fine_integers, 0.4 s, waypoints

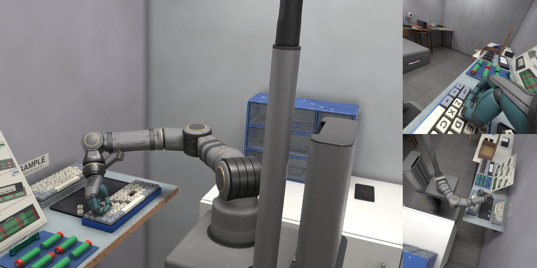R 424 58 29, -50 -5 -87, -5 100 -3, 0, tips 15 33 89, 16 42 90, 6 36 58. Base. Camera -237 980 635, 36 -88 -31, -92 -39 4
42386,5756,2937,511,-26193,595,0,1533,3283,8939,1624,4206,9039,574,3630,5831,0,0,0

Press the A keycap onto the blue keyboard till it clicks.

42548,5689,4347,210,-26122,546,517,1468,2497,9086,1508,5349,9112,565,3632,6098,-1,8,0
